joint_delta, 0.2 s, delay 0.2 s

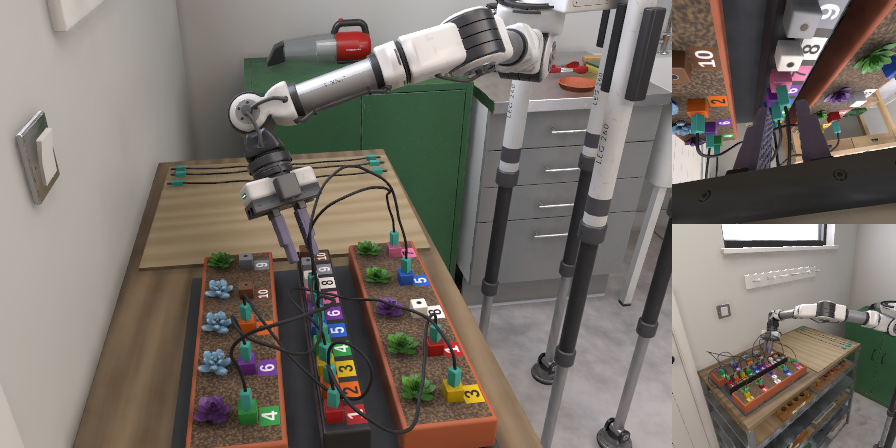R joints -42 108 119 66 96 91 62, 836 292 124, -12 62 -77, -99 -15 3, 24. Torso joints 678. Base. Camera 1076 1047 609, -32 -81 -48, -93 37 -1

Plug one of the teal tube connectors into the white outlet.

R484555441518422554654500 B500500500
